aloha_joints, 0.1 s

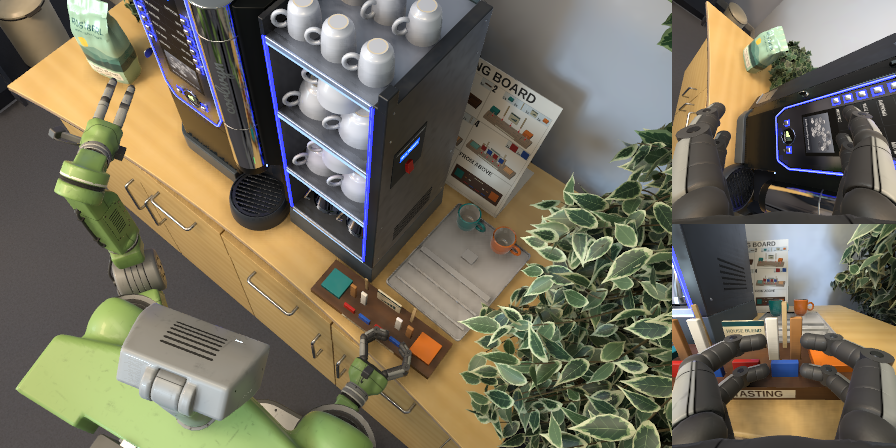R joints -35 -42 -1 128 71 51 -7, 411 -179 51, 99 -16 1, -16 -99 0, 33, tips 19 -24 131, 18 24 131, -18 25 130, -18 -24 131. L joints 49 14 74 89 134 148 -91, 442 524 441, 74 50 -44, 60 -20 78, 126, tips 18 74 147, 18 -74 147, -18 -74 147, -18 74 147. Torso joints 646. Base. Camera -19 -275 1493, 39 23 -89, 47 -88 -2
[0.853, 0.252, 1.284, 1.545, 2.342, 2.587, -1.593, 1.00, 0.018, 0.074, 0.147, 0.018, -0.074, 0.147, -0.018, -0.074, 0.147, -0.018, 0.074, 0.147, -0.606, -0.737, -0.011, 2.240, 1.246, 0.892, -0.115, 0.26, 0.019, -0.024, 0.131, 0.018, 0.024, 0.131, -0.018, 0.025, 0.130, -0.018, -0.024, 0.131, 0.646, 0.000, 0.000, 0.000]

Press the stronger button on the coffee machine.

[0.853, 0.252, 1.284, 1.545, 2.341, 2.587, -1.594, 1.00, 0.018, 0.074, 0.147, 0.018, -0.074, 0.147, -0.018, -0.074, 0.147, -0.018, 0.074, 0.147, -0.621, -0.745, -0.010, 2.248, 1.244, 0.909, -0.122, 0.26, 0.019, -0.024, 0.131, 0.018, 0.024, 0.131, -0.018, 0.025, 0.131, -0.018, -0.025, 0.131, 0.646, 0.000, 0.000, 0.000]
